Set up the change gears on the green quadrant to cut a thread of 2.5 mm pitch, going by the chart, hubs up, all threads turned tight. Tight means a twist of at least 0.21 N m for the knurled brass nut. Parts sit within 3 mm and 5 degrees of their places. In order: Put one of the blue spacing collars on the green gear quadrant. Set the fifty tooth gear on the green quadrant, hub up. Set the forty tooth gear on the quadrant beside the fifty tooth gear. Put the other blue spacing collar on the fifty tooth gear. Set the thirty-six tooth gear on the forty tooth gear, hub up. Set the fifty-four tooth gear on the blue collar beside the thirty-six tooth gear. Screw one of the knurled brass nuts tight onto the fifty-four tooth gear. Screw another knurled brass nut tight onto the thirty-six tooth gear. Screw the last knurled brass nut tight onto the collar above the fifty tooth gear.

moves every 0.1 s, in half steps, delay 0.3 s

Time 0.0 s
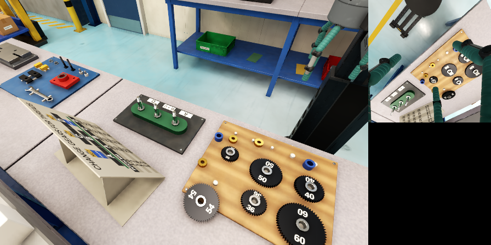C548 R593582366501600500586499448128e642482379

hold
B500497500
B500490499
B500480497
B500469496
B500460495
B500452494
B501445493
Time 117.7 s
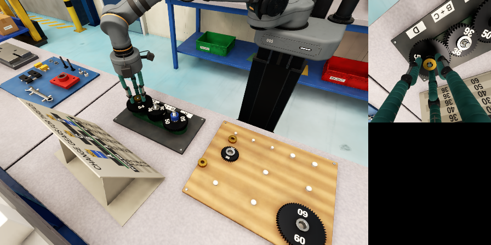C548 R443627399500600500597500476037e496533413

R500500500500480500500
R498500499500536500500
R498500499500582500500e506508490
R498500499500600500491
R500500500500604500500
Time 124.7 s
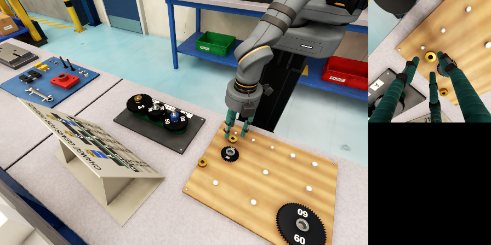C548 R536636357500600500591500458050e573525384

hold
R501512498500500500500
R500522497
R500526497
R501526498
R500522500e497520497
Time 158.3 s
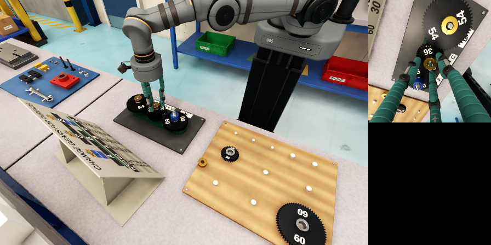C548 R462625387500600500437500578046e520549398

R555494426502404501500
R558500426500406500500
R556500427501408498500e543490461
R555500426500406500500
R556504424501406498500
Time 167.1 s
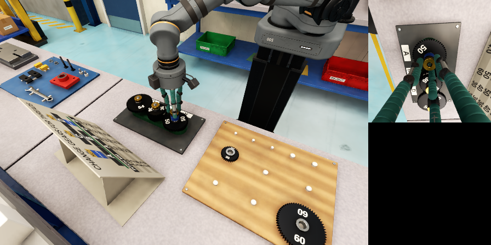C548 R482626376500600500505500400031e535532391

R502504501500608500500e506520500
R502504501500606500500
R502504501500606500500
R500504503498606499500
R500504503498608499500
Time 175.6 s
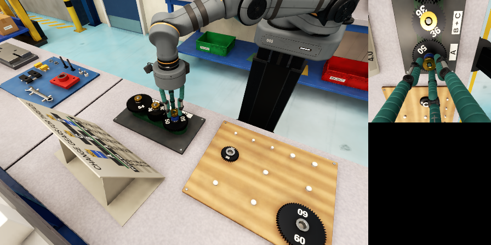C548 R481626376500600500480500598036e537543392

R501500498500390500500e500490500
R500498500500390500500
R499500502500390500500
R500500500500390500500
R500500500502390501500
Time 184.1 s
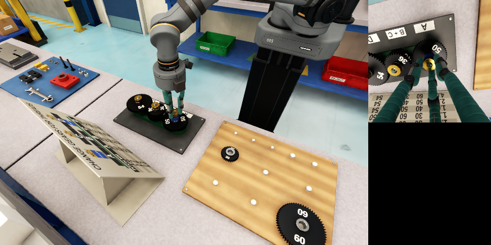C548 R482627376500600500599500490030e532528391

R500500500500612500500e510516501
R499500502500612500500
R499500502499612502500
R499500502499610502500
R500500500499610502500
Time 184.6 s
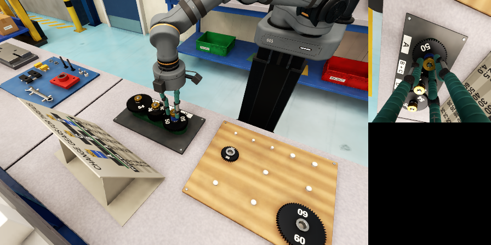C548 R481627376500600500541500409030e534531391

R500500500499612502500
R500500500499612502500
R499500502500610500500e507520501
R499500502500610500500
R499500502499612502500
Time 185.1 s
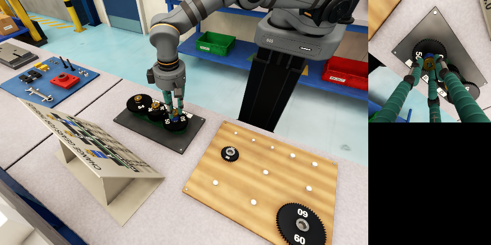C548 R481627376500600500442500419030e535534391

R500500500499612502500
R500500500499610502500e506516500
R500500500500610500500
R499500502500612500500
R499500502499612502500
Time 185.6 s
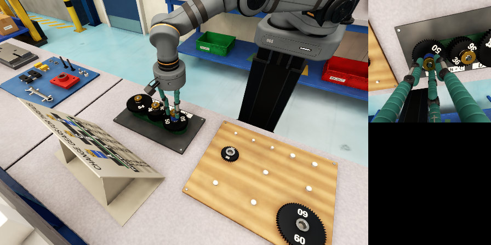C548 R481627376500600500400500509030e536538391

R499500502499612502500
R500500500499602502500
R500500500500564500500
R500500500500524500500
hold
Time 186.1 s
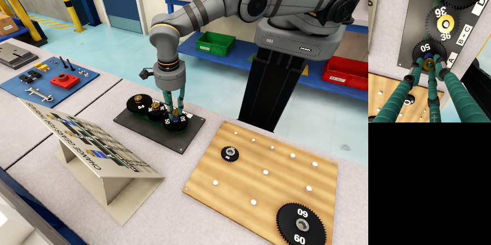C548 R481627376500600500458500591030e537542392

hold
R499500502500498500510
R499500502500488500507
R500500500500452500500
R501500498500414500500
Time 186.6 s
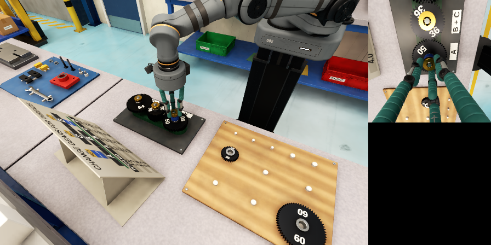C548 R481627376500600500485500599030e537543391

R501500498500396500500e498496499
R501500498500392500500
R500500500500392500500
R500500500501392498500
R500500500502394501500
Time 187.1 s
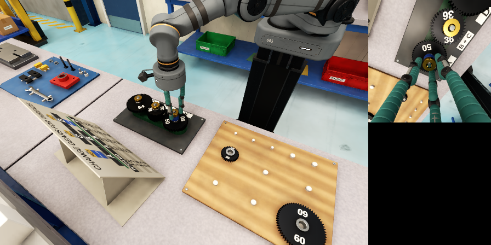C548 R481627376500600500429500570037e537541392

R500500500500394500500e502492501
R502498501500392500500
R500498500500392500500
R498500499500392500500
R500500500501394498500
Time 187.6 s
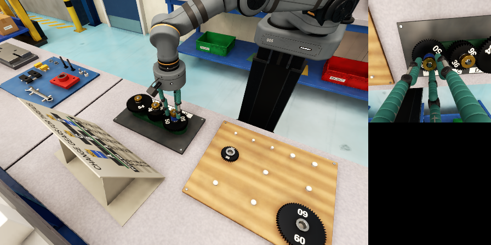C548 R481627376500600500403500477037e536538391

R500500500502392501500
R500500500502392501500e498490499
R500500500500394500500
R499498502501394498500
R499500502501392498500
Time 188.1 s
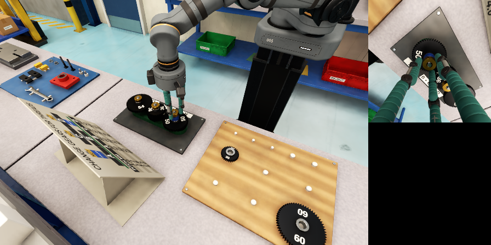C548 R481627376500600500468500405037e535533391

R500500500500392500500
R501500498500392500500e496496499
R500500500500394500500
R500500500502394501500
R499502502502394501500
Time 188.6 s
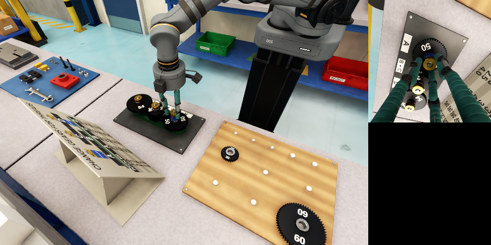C548 R481627376500600500563500422037e533530391

R500500497501392498500
R500498500501392498500e494492500
R500500500500392500500
R500500500502400501487
R500498500502436501500
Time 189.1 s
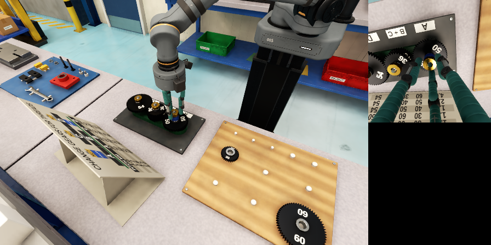C548 R481627376500600500599500512037e532527391

R500500500500482500500
R500500500498536499500
R499500502500580500500
R499500502500600500500e506514500
R499500502500604500492
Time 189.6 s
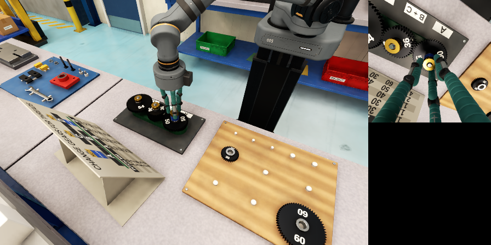C548 R482627376500600500579500561031e531525391

R500500500500604500500
R499500502497602500500
R499500502497602500500e509512505
R499500502499602502500
R500500500500602500500
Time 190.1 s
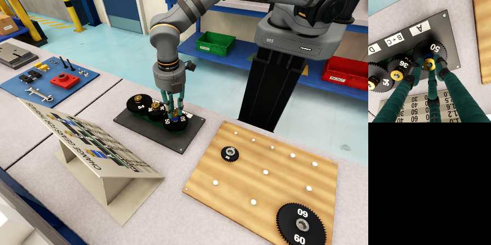C548 R482627376500600500594500465030e532528391

R500500500500602500500
R499500502500602500500
R499500502499602502500
R499500502499602502500
R500500500499602502500
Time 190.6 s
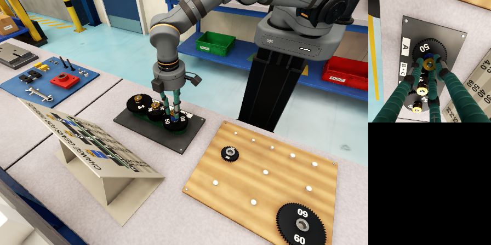C548 R482627376500600500534500406030e533531391

R499500502499604502500
R499500502499602502500
R499500502500602500500
R500500500500604500500
R500500500499602502500
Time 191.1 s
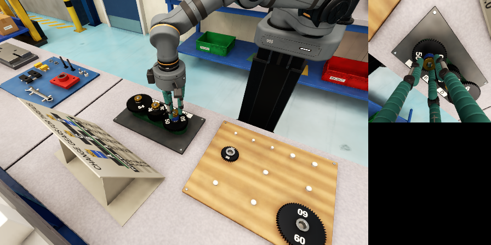C548 R481627376500600500442500419030e534533391

R500500500499602502500
R499500502499602502500
R499500502500602500500
R499500502497602500500e512540502
R500500500499596502500
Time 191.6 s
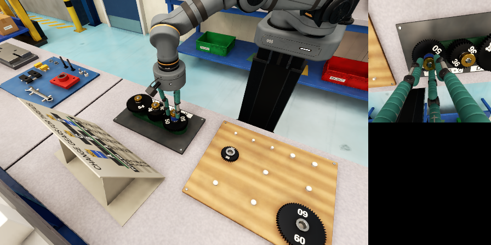C548 R481627376500600500400500501030e535535391

R500500500499560502500
R500500500500522500500
hold
hold
R500500500500530500500
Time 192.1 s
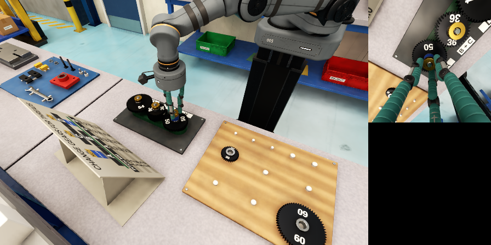C548 R481627376500600500427500568030e537541392

R500500500500556500500
R499500502500544500500
hold
hold
hold
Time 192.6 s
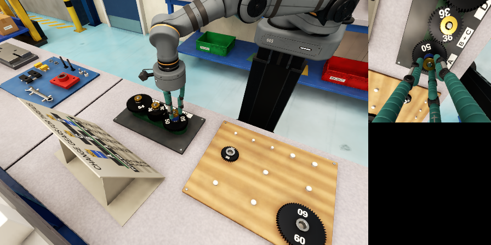C548 R481627376500600500446500584030e537542392

R500500500500502500511
R500498500
hold
hold
hold
hold
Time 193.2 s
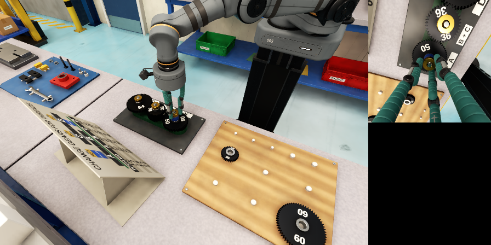C548 R481627376500600500449500586035e537542392

R500500500
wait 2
R500486500500500500518
R500468500499500502500
R497450500496496507500
R493438496493494515500
R482432487489490522500
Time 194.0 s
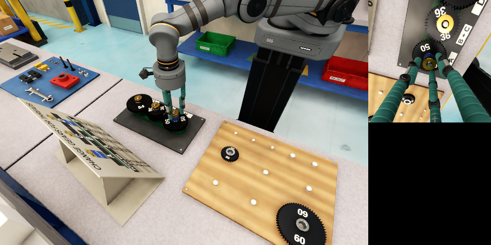C548 R481626376500600500449500586042e537541392

R470434480487488525500
R454440474485488527500
R445444469487488528500
R440448465488488529500e512506505
R442448464487486531500
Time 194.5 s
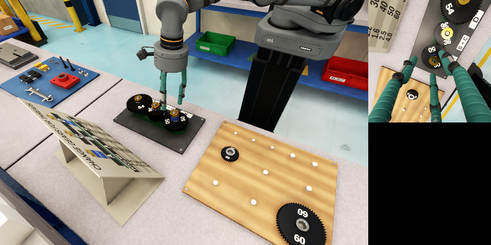C548 R478610374485598491443498582060e545533395

R443450468489488532500
R446454471490490531500
R460464476491490526500
R472476484492492522500
R487488494
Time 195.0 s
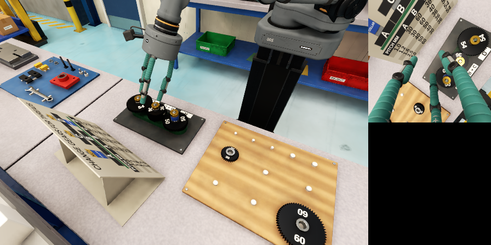C548 R462595365461589477435491576060e548533397

R496496499
hold
hold
hold
hold
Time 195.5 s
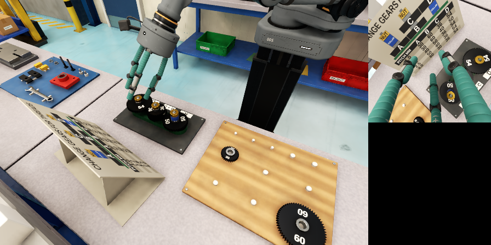C548 R456589361450581471433485573060e550535398

hold
hold
hold
hold
hold
